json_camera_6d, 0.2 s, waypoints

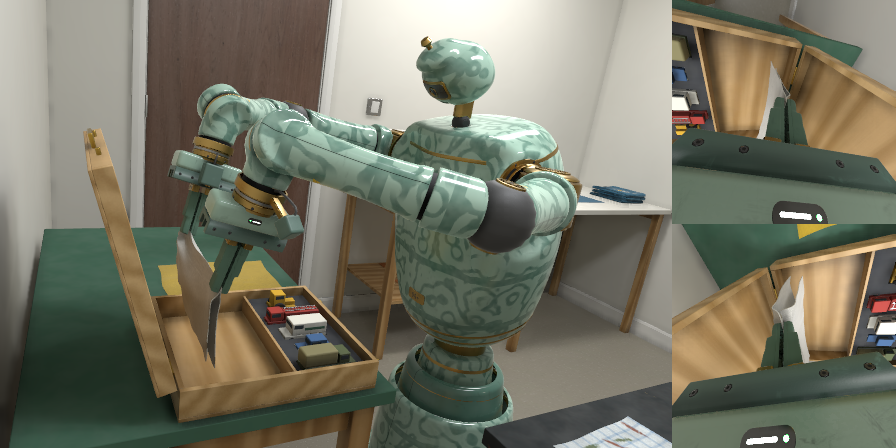R -252 6 886, -29 96 -2, 82 25 51, 2. L -158 80 707, -42 87 25, -82 -25 -52, 2. Base. Camera 464, 12 -96 -26
{"right": {"position": [-0.252, 0.006, 0.886], "rotation": [-0.489, -0.132, 0.862, 0.824, 0.254, 0.506], "gripper": 0.002}, "left": {"position": [-0.158, 0.080, 0.707], "rotation": [0.387, 0.425, -0.818, -0.821, -0.245, -0.516], "gripper": 0.002}, "base": [0.000, 0.000, 0.000]}

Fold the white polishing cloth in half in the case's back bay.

{"right": {"position": [-0.257, 0.017, 0.887], "rotation": [-0.492, -0.134, 0.860, 0.814, 0.278, 0.510], "gripper": 0.004}, "left": {"position": [-0.165, 0.090, 0.706], "rotation": [0.383, 0.423, -0.821, -0.808, -0.278, -0.520], "gripper": 0.004}, "base": [0.000, 0.000, 0.000]}
